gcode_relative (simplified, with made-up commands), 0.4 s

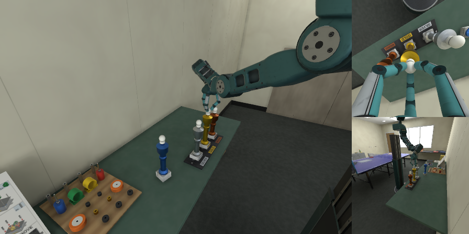R 464 -383 290, 0 1 -100, 84 54 1, 21, tips 0 -18 151, 16 9 153, -18 10 154. Base. Camera 158 461 697, 47 -75 -47, -85 -53 1

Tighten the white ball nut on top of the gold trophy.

G91 G1 X0.0 Y0.4 Z2.3 A0.0 B-0.3 C42.3 S23.7
M100 (thumb) 0.0 -6.0 3.2
M100 (index) 3.7 2.4 1.3
M100 (middle) -2.6 1.3 -0.9
